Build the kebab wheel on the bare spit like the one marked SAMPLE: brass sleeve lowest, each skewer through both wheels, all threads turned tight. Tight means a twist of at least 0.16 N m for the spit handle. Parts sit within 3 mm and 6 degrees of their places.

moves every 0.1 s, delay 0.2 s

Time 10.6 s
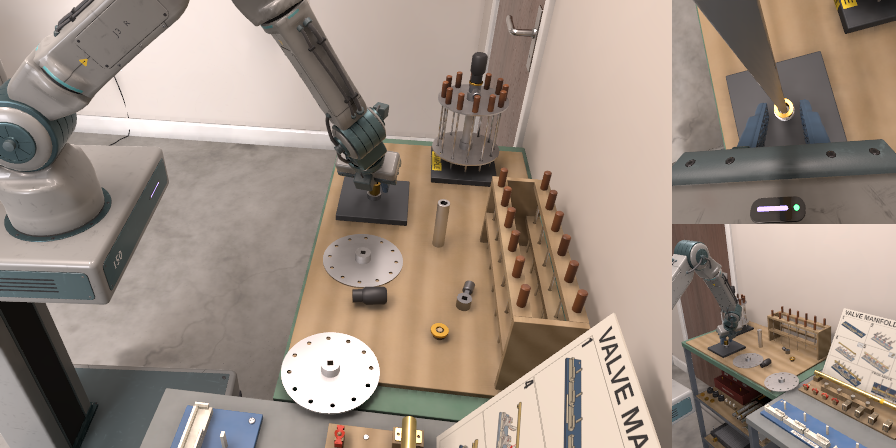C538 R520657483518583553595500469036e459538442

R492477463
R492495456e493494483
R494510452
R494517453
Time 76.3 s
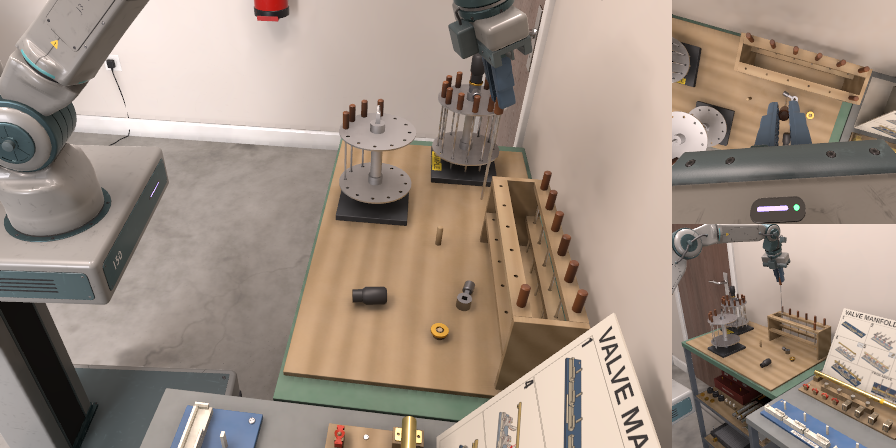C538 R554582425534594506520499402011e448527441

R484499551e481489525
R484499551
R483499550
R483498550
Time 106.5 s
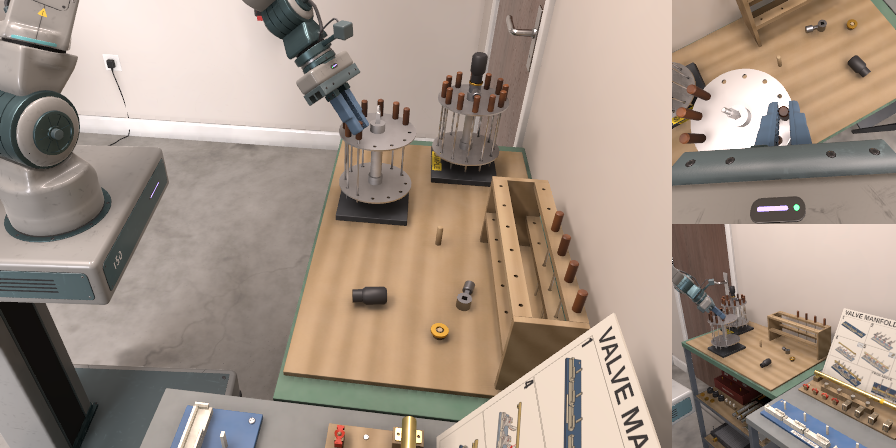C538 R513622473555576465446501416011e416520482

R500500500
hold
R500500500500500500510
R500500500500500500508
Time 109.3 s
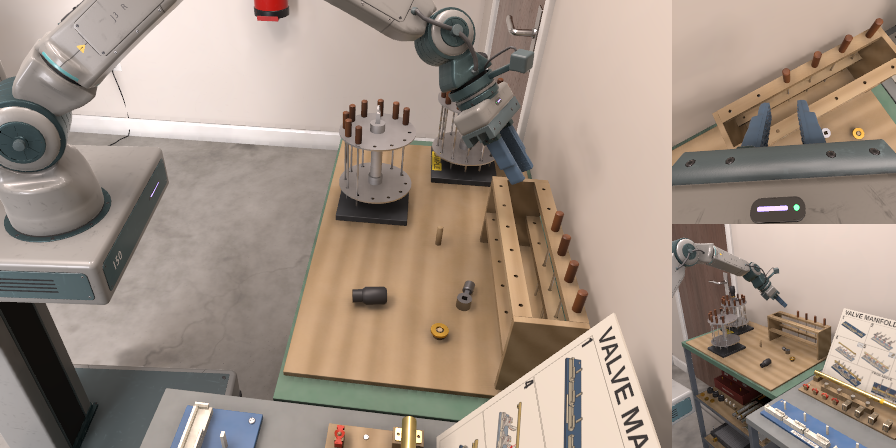C538 R576617425554576464446499416030e463544451

R515521489
R507521496
R503519498
R501510499
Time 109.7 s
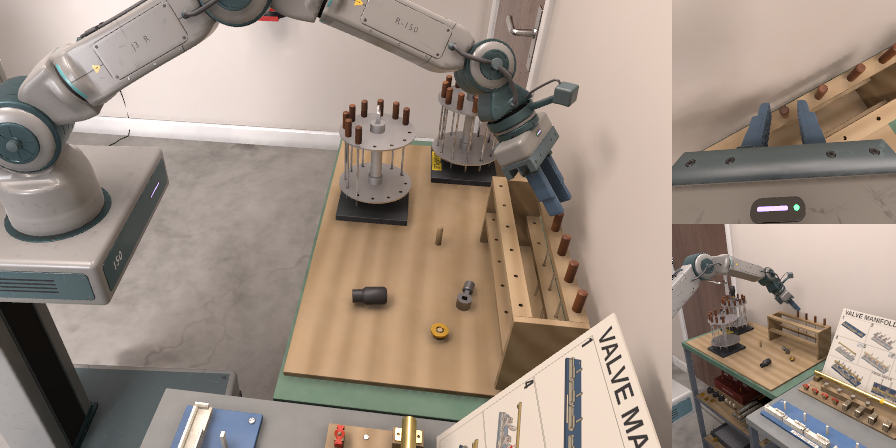C538 R585625418554576464446499416030e470555446

R500503500
hold
R500500500500500500470
hold
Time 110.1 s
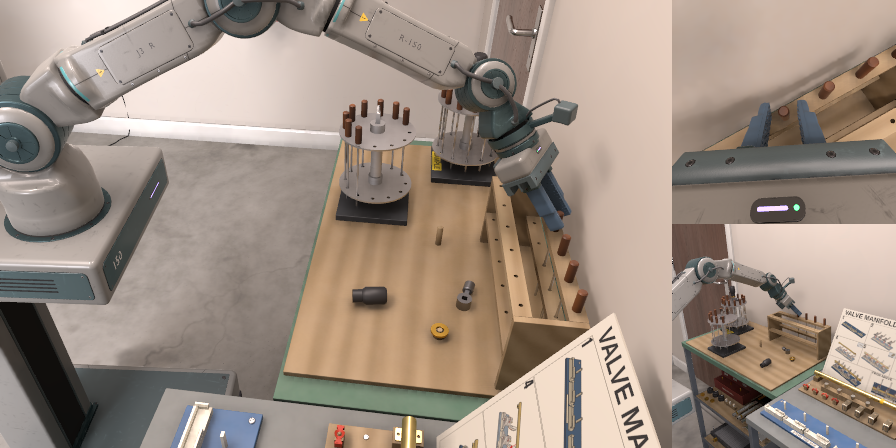C538 R586629418555576464446500416030e471556446

hold
hold
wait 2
R500488500
R500474500
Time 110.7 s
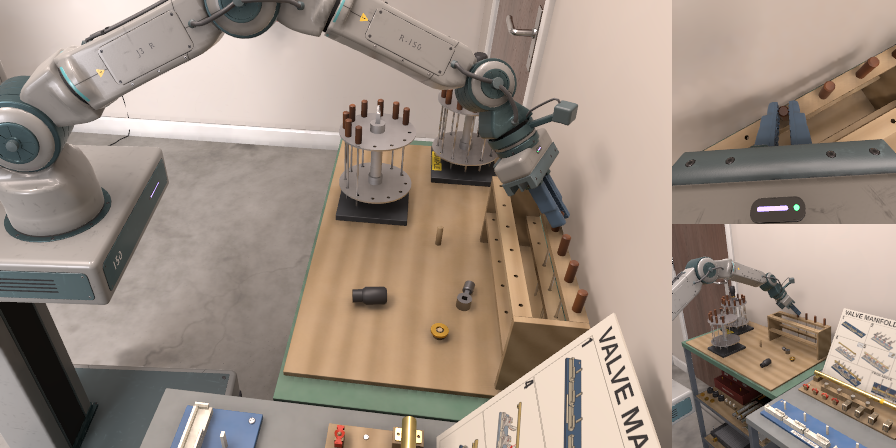C538 R586629418555576464446500416011e471556446

R500459500
R500452500
R500448500
R500448500
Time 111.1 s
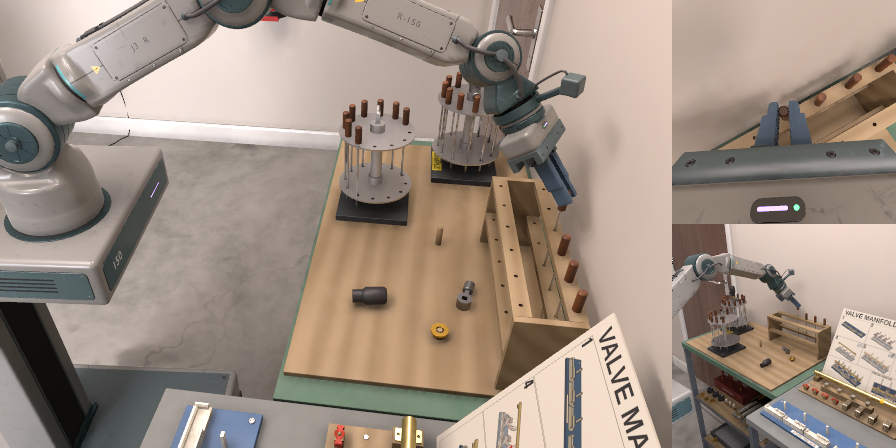C538 R586614417555576464446499416011e468551445

R500448500
R499448501
R495451506500502500500
R490457514500503500500
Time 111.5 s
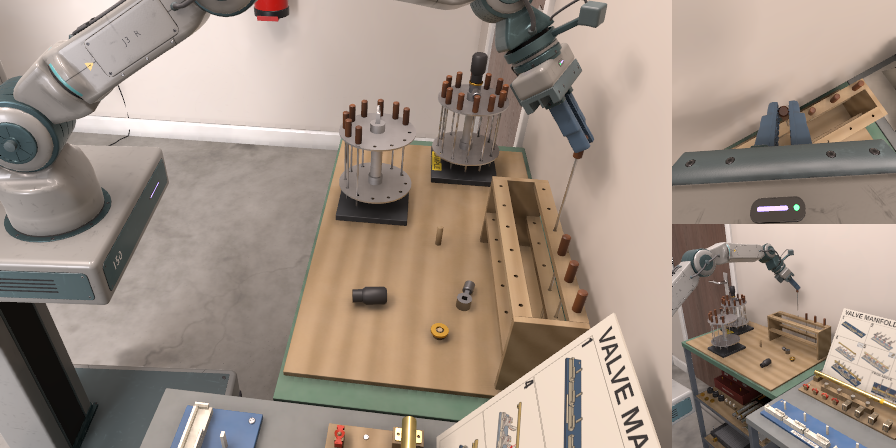C538 R586592418554576464446499416011e466547443

R481473526500506500500
R472489536500509500500
R468498541500510500500
R467500541500510500500
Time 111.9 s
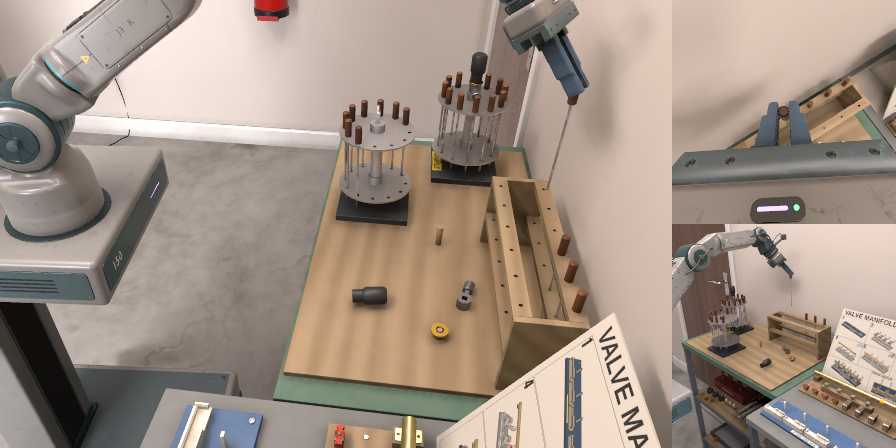C538 R578579428552576460439500421011e460540450

R468501540500510500500
R468500541500510501500
R468500542500509501500
R468500541500509500500
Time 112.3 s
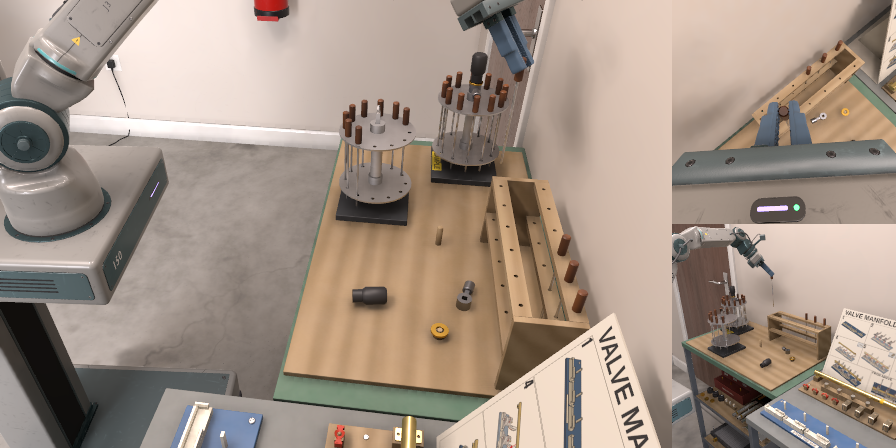C538 R565579446546576453428501431011e451533462

R468500541500510500500
R468501541500510501500
R468501542500510501500
R468501541500510500500
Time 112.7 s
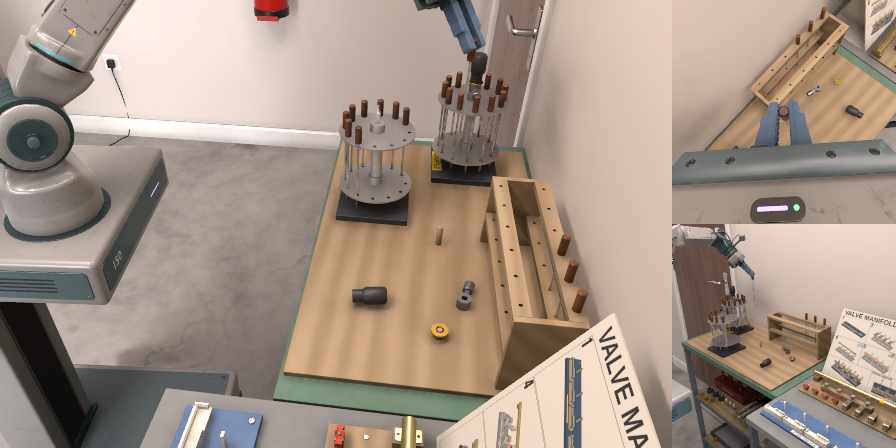C538 R551579464539576447419501441011e443531473

R471504538500509500500
R475510532500507500500
R484516520500505501500
R492517509
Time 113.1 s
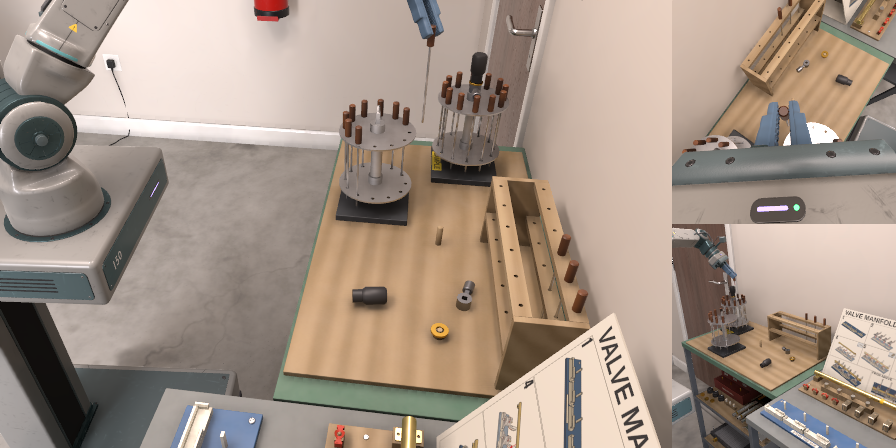C538 R539581480532576443412501452011e438532481

R498512502
hold
hold
hold
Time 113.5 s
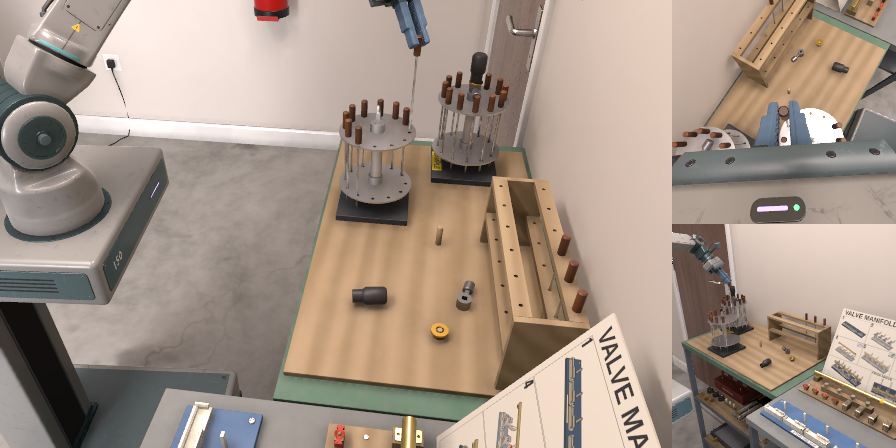C538 R537586482530576442411500454011e438533483

R501504500
R501508500
R501514500
R501520500
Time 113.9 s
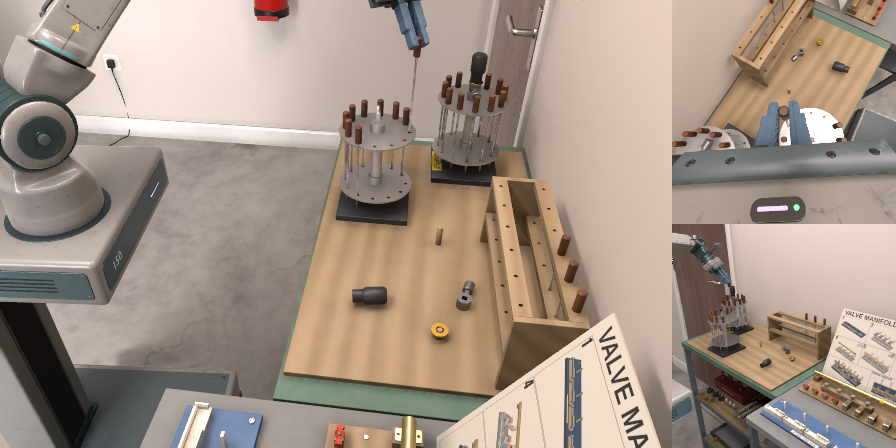C538 R537588482530576442411500454011e439533483

R500531500
R500541500
R500545500
R500544500
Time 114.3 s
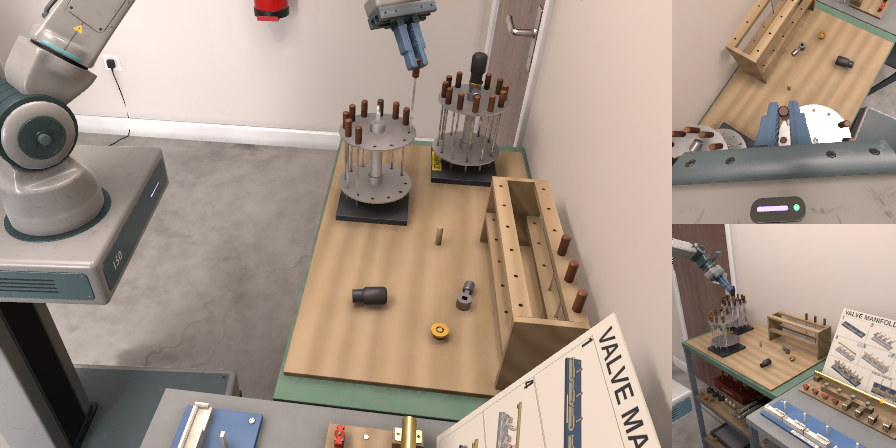C538 R537601482530576442411500454011e440536485

R500534500e506509504
R500524500e505506502
R500518499e504505502
R499517499e503506503
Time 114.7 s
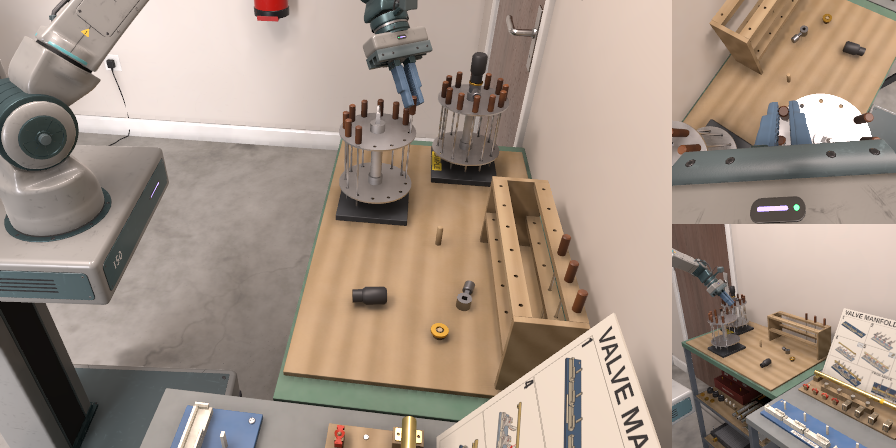C538 R537616483530576443411500454011e443540488

R500515500e503506503
R500512500e502505503
R500507500e501502502
Re500501500
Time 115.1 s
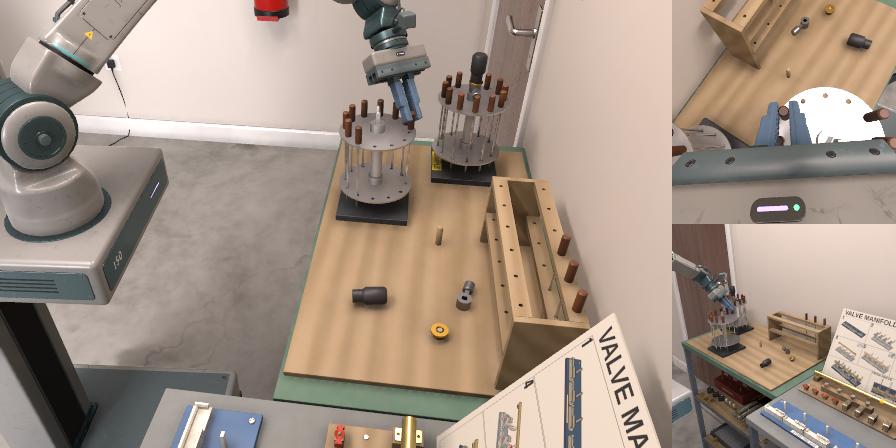C538 R537622483530576443411500454011e444542489

hold
hold
R500500500500500500510
R500500500500500500508
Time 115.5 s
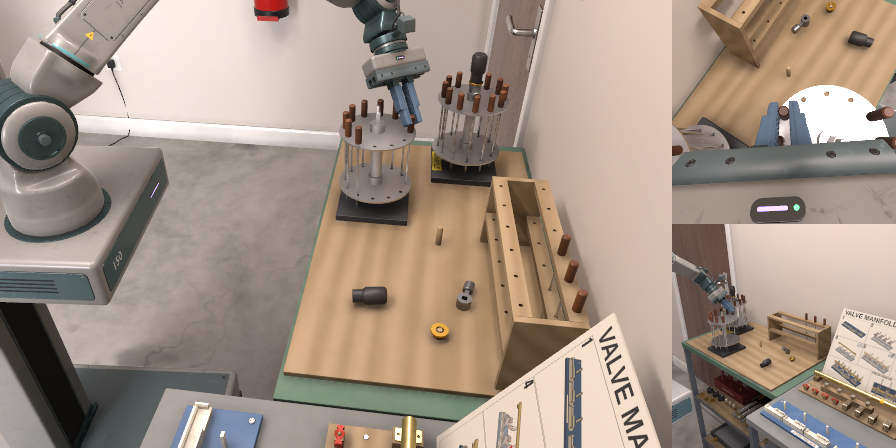C538 R537623483530576443411500454011e444542489

hold
hold
R500498499
R500488500
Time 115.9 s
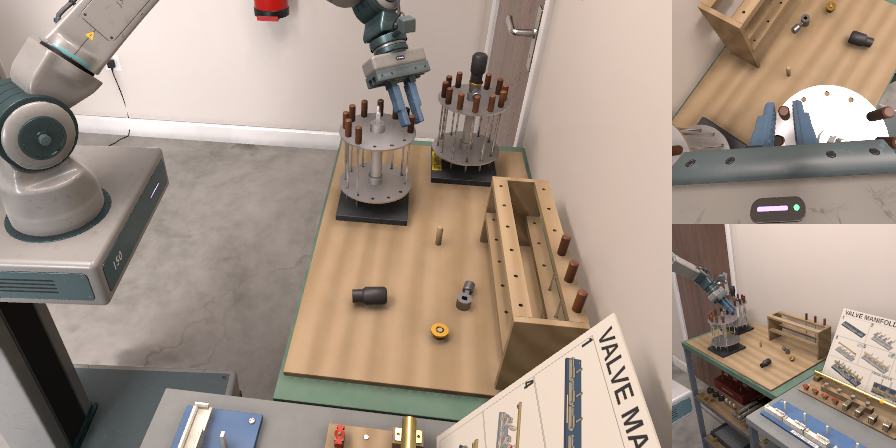C538 R537623483530576443411500454019e444543489

R501475499
R503463496500499500500
R507458489500498500511
R514473475500495500500
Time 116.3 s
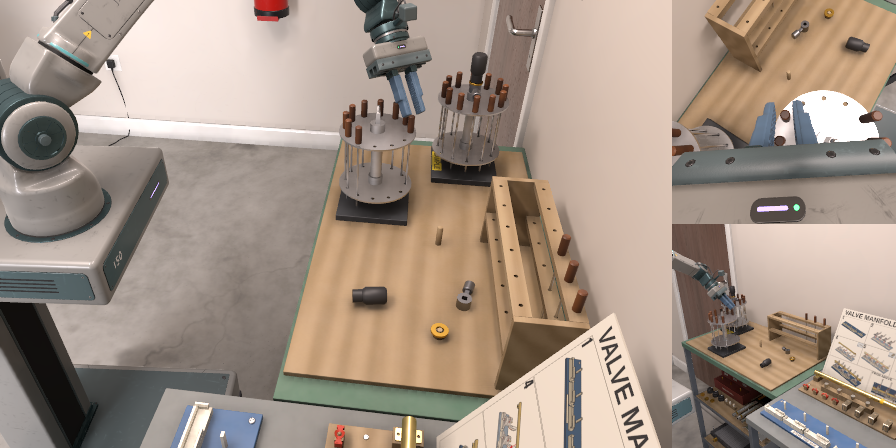C538 R538614482531576443412500453019e442539487

R523492462500493500500
R527504456500492500500
R527507455500492500500
R526508456500492499500
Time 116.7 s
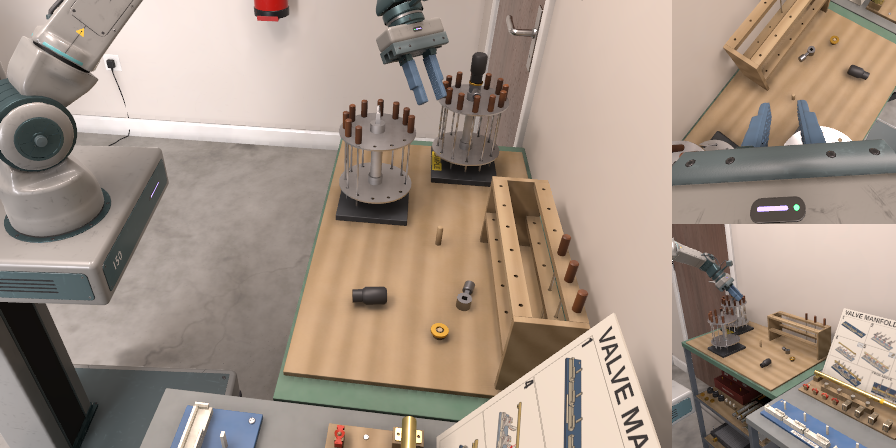C538 R546608468535576446416500446030e444535479

R527508456500491499500
R527508456500491500500
R526508456500492500500
R526508456500492500500
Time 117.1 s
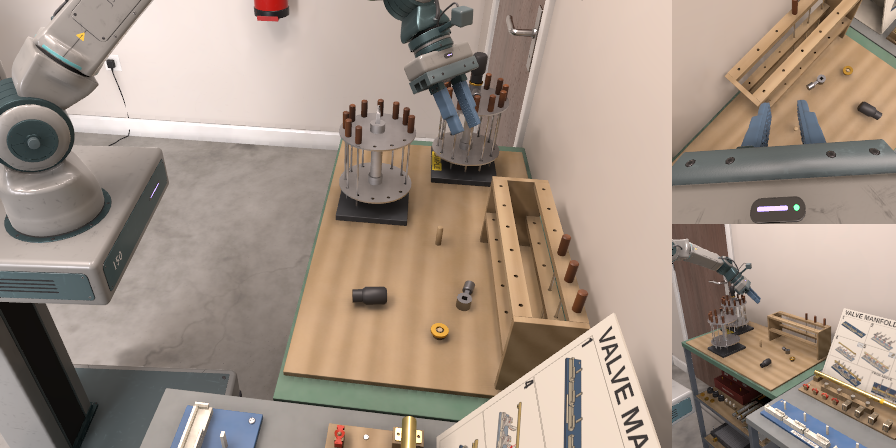C538 R557611449542576450424500436030e451536469

R527507456500491500500
R527507456500491499500
R526508455500491499500
R526508456500492500500
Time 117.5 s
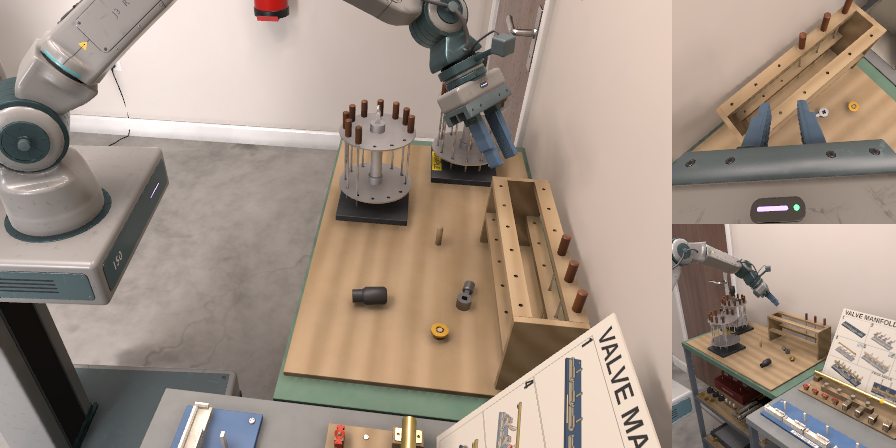C538 R569614430548576456432500426030e458540457

R526508457500492500500
R525509459501492500500
R521512463501493499500
R515517474500495499500
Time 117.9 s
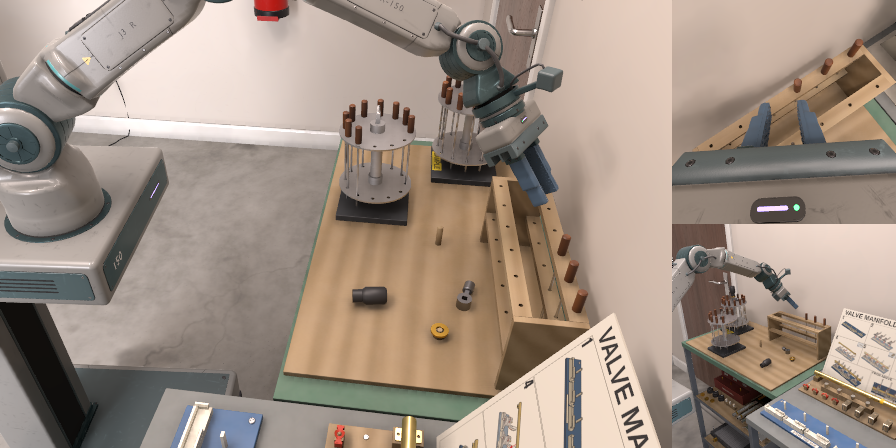C538 R580618411552576462441499419030e465547442

R509521487500497500500
R504521496
R501519498
R499512499
